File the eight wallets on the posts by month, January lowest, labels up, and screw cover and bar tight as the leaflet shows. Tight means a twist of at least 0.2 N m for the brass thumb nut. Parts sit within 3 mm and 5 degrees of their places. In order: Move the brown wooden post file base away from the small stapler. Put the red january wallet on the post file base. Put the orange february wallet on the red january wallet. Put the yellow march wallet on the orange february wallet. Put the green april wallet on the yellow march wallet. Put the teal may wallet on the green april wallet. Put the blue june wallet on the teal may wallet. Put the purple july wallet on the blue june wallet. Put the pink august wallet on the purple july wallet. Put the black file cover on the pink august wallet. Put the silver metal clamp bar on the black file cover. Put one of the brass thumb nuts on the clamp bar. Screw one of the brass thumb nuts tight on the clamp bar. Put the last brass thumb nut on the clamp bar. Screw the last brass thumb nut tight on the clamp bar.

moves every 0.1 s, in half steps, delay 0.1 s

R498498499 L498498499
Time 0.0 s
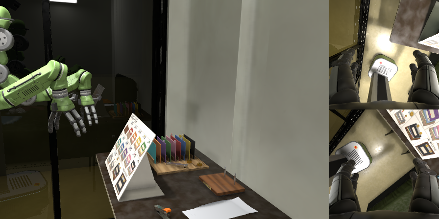C511 R395581534509599513592497460126t518426647i518574647m482574647r482426647e320549511 L391597641511599497552492415126t518574647i518426647m482426647r482574647e315557614

R500496500498494499500 L501494503501494498500
R504494505498484496500 L505486511499484497500
R509486511496466492500 L513474523499464494500
R516478519494446488500 L521460536497444491500
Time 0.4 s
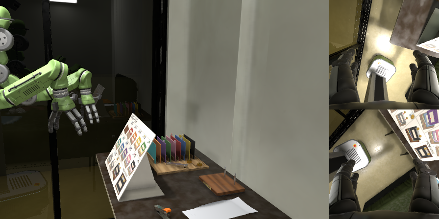C511 R395580535509599512595495469126t518426647i518574647m482574647r482426647e320549512 L392595642512599498559491420126t518574647i518426647m482426647r482574647e316557615

R522470525492428483500 L528446548496426488500
R527466528491414482500 L532436559494414484500
R527464531489408480500 L536432564494408481500
R526462533488406479500 L537432562490406479500
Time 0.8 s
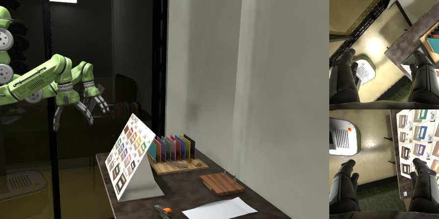C511 R401574541514598513595483525126t518426647i518574647m482574647r482426647e324545514 L399583654522597504592481465126t518574647i518426647m482426647r482574647e321555619

R526462533486406478500 L539430563489404478500
R525462534484408477500e515468513 L537430562488406475500
R525460534483408476500 L534434557486414474500
R524460536483408476500 L529442549487424477500
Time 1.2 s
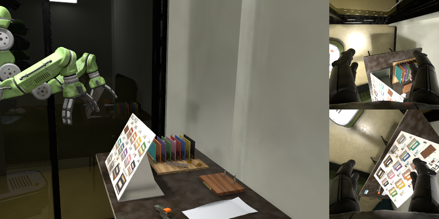C511 R407566549521597514553477582126t518426647i518574647m482574647r482426647e328539517 L408568668532594515588465533126t518574647i518426647m482426647r482574647e330551626

R524460536481408478500 L523454537489442480500
R523462537480408476500 L515470525493462485500
R523460537478410475500 L506482512497480493500
R521458536477410474500 L501492503499492497500
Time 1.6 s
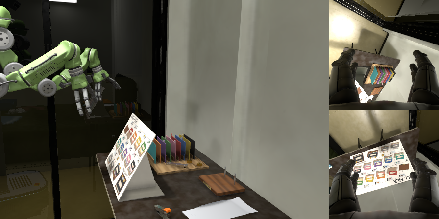C511 R414557558528595516477490597126t518426647i518574647m482574647r482426647e332531521 L413560676536591521563460566126t518574647i518426647m482426647r482574647e336547630

R520458538477410474500
R519458540477410474500
R518458541474410475500e512466518 Le502502501
R518458541470412472500e512464518 Le502504501
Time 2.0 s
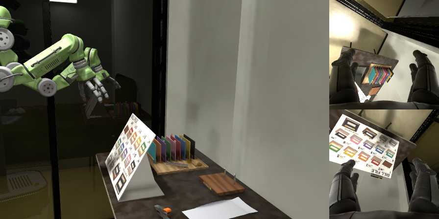C511 R418549566533593519427512567126t518426647i518574647m482574647r482426647e335527524 L413560676536591521562459567126t518574647i518426647m482426647r482574647e336547630

R517458543472412471500e511468520 Le502504501
R517458543472412471500
R515456542470412470500
R515456542468414468500
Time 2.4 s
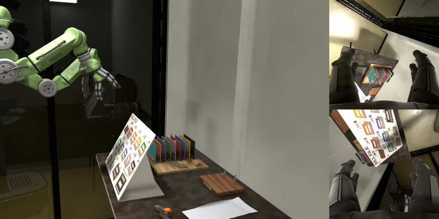C511 R423540576538590522408538503126t518426647i518574647m482574647r482426647e338519528 L413560676536591521562459567126t518574647i518426647m482426647r482574647e336548631

R513456545467416467500
R510456546467416467500
R510454546465416466500
R510454546465416466500
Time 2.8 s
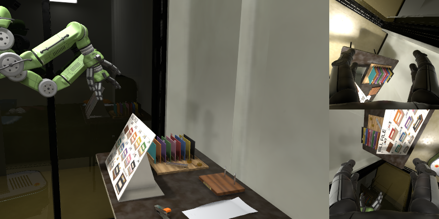C511 R426531587543586526437550440126t518426647i518574647m482574647r482426647e340513533 L413560676536591521562459567126t518574647i518426647m482426647r482574647e336548631

R509456547463418465500
R507454546462418464500
R506452548463418462500
R506452548463420462500
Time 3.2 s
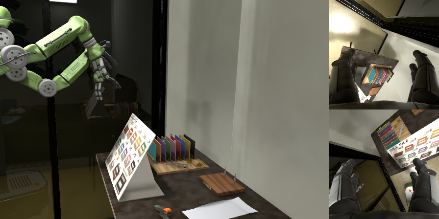C511 R429521597548582530498535406126t518426647i518574647m482574647r482426647e342506538 L413560676536591521562459567126t518574647i518426647m482426647r482574647e336548631

R504458544464426463500
R502460540468434466500e510482521
R500470529475450473500e512494518
R500478517484468484500e510496514
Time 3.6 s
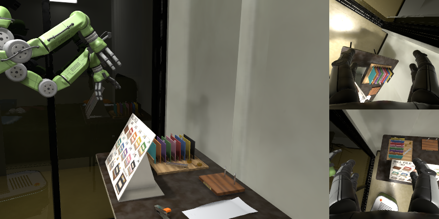C511 R430512607551578535552504415126t518426647i518574647m482574647r482426647e344500542 L413560676536591521562459567126t518574647i518426647m482426647r482574647e336548630

R500488507491482492500e507498507
hold
hold
hold
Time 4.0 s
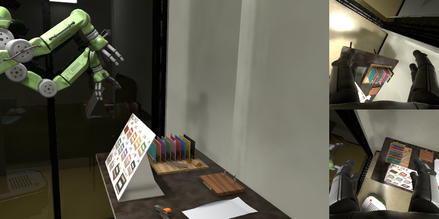C511 R430510609551578537562496421126t518426647i518574647m482574647r482426647e345499544 L413560676536591521562459567126t518574647i518426647m482426647r482574647e336548631

hold
hold
R495498497 L495496497
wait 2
R496498495
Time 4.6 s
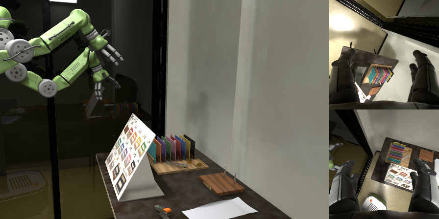C511 R430510609551578537561497421126t518426647i518574647m482574647r482426647e345499544 L412560676537591521562459567126t518574647i518426647m482426647r482574647e336548631

hold
hold
B503500497
L497496498 B508500493
B513500487
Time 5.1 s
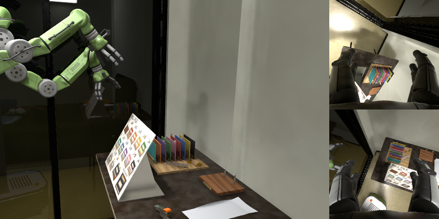C511 R430510609551578536561496421126t518426647i518574647m482574647r482426647e345499544 L413560676537591521563459567126t518574647i518426647m482426647r482574647e336548630

B518501482
B524501477
B530500472
B534500467
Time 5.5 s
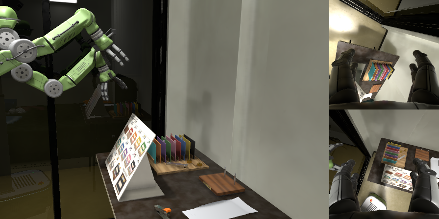C511 R440510601553578534557496418126t518426647i518574647m482574647r482426647e352499541 L426559669538591519566459563126t518574647i518426647m482426647r482574647e348548628

B538500463
B541500460
B545500457
B548500453
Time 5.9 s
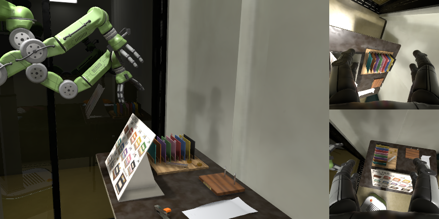C511 R463510581557578527547497412126t518426647i518574647m482574647r482426647e370499530 L458560650540591514573459555126t518574647i518426647m482426647r482574647e378548617

B551500450
B553499449
B555499448
B555499447
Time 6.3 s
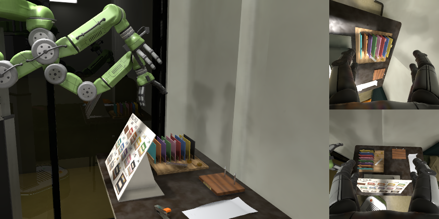C511 R484510557560578519535496406126t518426647i518574647m482574647r482426647e383499520 L488560626541591509580459545126t518574647i518426647m482426647r482574647e401548605

B555500446
B555499446
B554499447
B553500449
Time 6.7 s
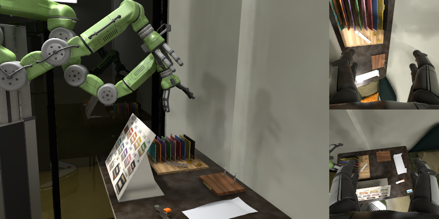C511 R506510522562578509519497402126t518426647i518574647m482574647r482426647e400499503 L520560590542591503586459531126t518574647i518426647m482426647r482574647e431548584

B551500451
B548500453
B546500456
B542500459
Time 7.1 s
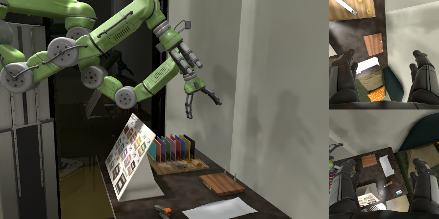C511 R522511485563578499503497400126t518426647i518574647m482574647r482426647e415499481 L547560549542591496590459517126t518574647i518426647m482426647r482574647e461548555

B538500463
B534500467
B530500471
B525500476
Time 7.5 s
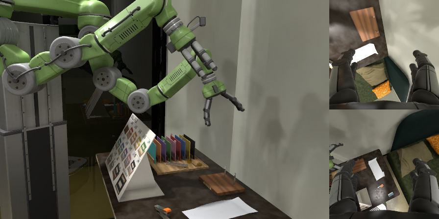C511 R529510459562578492492497400126t518426647i518574647m482574647r482426647e422499468 L561560520541591491591459507126t518574647i518426647m482426647r482574647e475548537

B519500481
B514500486
B508501492
hold
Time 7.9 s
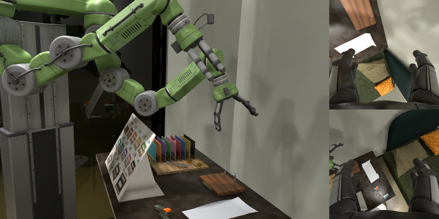C511 R531511447562578489487497401126t518426647i518574647m482574647r482426647e424499462 L566560506541591489591459502126t518574647i518426647m482426647r482574647e480548529

hold
hold
hold
hold
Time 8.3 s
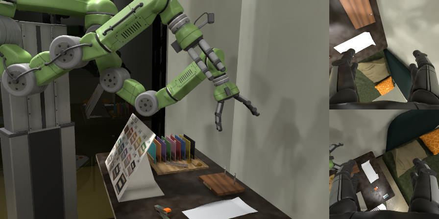C511 R531510447562578489487496401126t518426647i518574647m482574647r482426647e425499462 L566559506541591489591459502126t518574647i518426647m482426647r482574647e480548528

hold
hold
hold
hold
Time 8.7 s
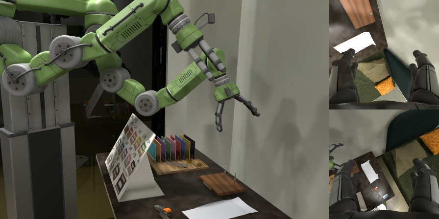C511 R531511446562578489487497401126t518426647i518574647m482574647r482426647e425499461 L566560505541591489591459502126t518574647i518426647m482426647r482574647e481548528

R494498501 L496498502
R496510499e504510498 L496510499e503510499
R497526498e504526498 L497524498e503526499
R497536498e503534499 L497532498e503534499
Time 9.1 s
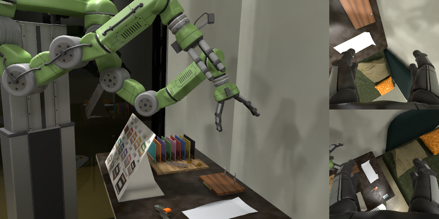C511 R531511446562578489487497401126t518426647i518574647m482574647r482426647e425500461 L566561505541591489591459502126t518574647i518426647m482426647r482574647e480549528

R498528499e503528499 L498528499e503530499
R497514501e503516499 L497514501e503516499
hold
hold
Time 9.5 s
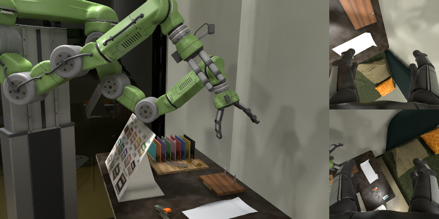C511 R531518446562578489487497401126t518426647i518574647m482574647r482426647e425506461 L566567505541591489591459502126t518574647i518426647m482426647r482574647e481555528

hold
hold
L497508505501498503500
L498518513501496506500
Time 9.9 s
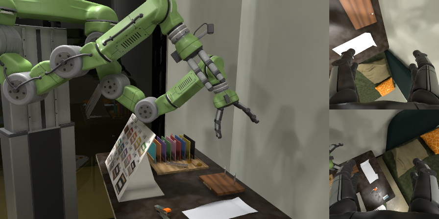C511 R531517446562578489487497401126t518426647i518574647m482574647r482426647e425506461 L566566505541591489591459502126t518574647i518426647m482426647r482574647e480555528

L496532527502494508500
R496498502 L494546537503490514500
R497498512500498500500 L493564549504486519500
R497498525502496501500 L492576558504484522500
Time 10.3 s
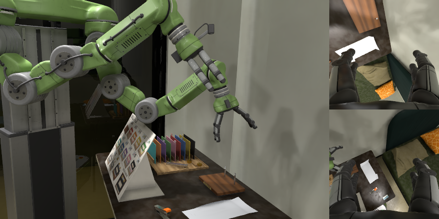C511 R531517446562578489487497401126t518426647i518574647m482574647r482426647e425506462 L566574510535593492594466506126t518574647i518426647m482426647r482574647e480556530

R499498543502492501500 L493582560503484524500
R503498563503488502500 L494582561503482524500
R505498584502484504500 L493580563503482524500
R506498597502480504500 L493578560502484521500
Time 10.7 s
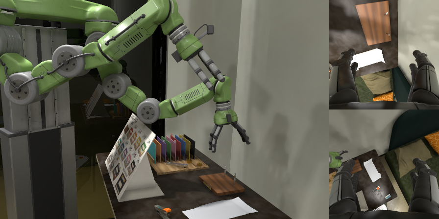C511 R532517455561579494492498400126t518426647i518574647m482574647r482426647e426506464 L565592523518598497597483517126t518574647i518426647m482426647r482574647e482557535

R507498607504478505500e522498535 L493570553502486518500e506500509
R507500607505480503500 L492556543501488516500e517494514
R508498605505480503500 L494538530502492511500e518492510
R506498604504478505500 L495522518501494506500e513494506
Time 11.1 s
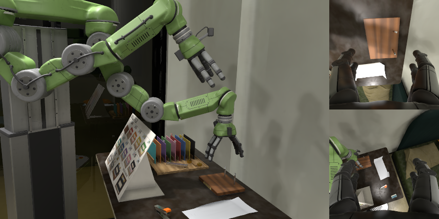C511 R534518477559581504507500400126t518426647i518574647m482574647r482426647e429504472 L563607535503600499596497528126t518574647i518426647m482426647r482574647e485557539

R506498604504478505500 L496508509e508498503
R505498603505480503500e527488538 L496500502500500500500e504498501
R505498591505482503500 Le506498499
R503498573503486502500
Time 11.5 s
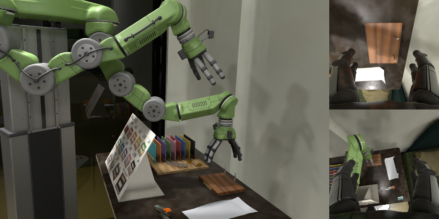C511 R536518500554583515522503403126t518426647i518574647m482574647r482426647e434500480 L563611538500600500595500530126t518574647i518426647m482426647r482574647e486556540

R501498552502490501500
R498498530502494501500
R495498514
R495498504501498498500
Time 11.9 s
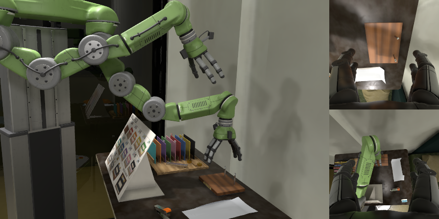C511 R538518513551584520530505405126t518426647i518574647m482574647r482426647e436497485 L563611538500600500595500530126t518574647i518426647m482426647r482574647e486557540

hold
hold
hold
Lt500505498i500495498m500495498r500505498
Lt500514492i500486493m500486493r500514493
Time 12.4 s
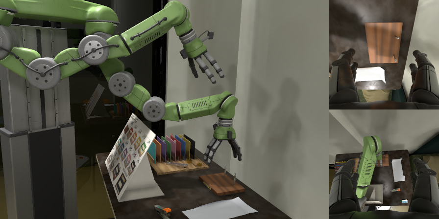C511 R537518513551583521530505405126t518426647i518574647m482574647r482426647e436497485 L563610537500600500595500530126t518574647i518426647m482426647r482574647e486557540

Lt500523485i500477486m500477486r500523486
Lt500522483i500477484m500477484r500523484
Li500484488m500484488r500516488
hold
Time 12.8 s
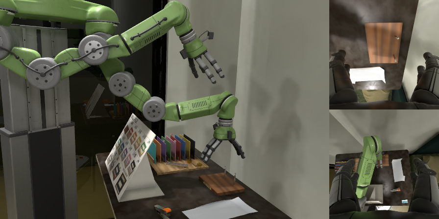C511 R538518513551583521530505405126t518426647i518574647m482574647r482426647e436497485 L563611537500600500595500530126t518596633i518406635m482406635r482594635e486557540

Lt500501498
hold
L497498501t500497502i500503502m500503502r500497502
L497506501t500492507i500509505m500509505r500491505
L496518499500498500500t500498502i500502502m500502502r500498502
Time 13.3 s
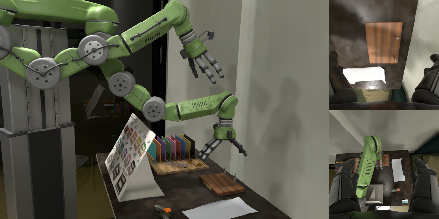C511 R538518513551583521530505405126t518426647i518574647m482574647r482426647e436497485 L563611538500600500595500530126t518600627i518399629m482399629r482601629e486557540

L496536499500496500500t500490506i500514509m500514509r500486509
L494552501501496498500t500496503i500504502m500504502r500496502
L493564500t500491508i500510506m500510506r500491506
L494568498t500497503i500506503m500506503r500494503
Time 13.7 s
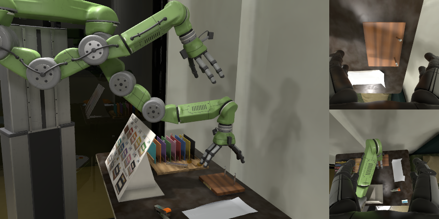C511 R537518513551583521530505405126t518426647i518574647m482574647r482426647e436497485 L563618538500600500595500532126t518591634i518410637m482410637r482590637e485558540

L496568499t500496502i500518509m500518509r500482509
L497562501t500498501i500502501m500502501r500496502
L497554501t500497502i500503502m500503502r500496502
L497540501t500488506i500514505m500514505r500486505
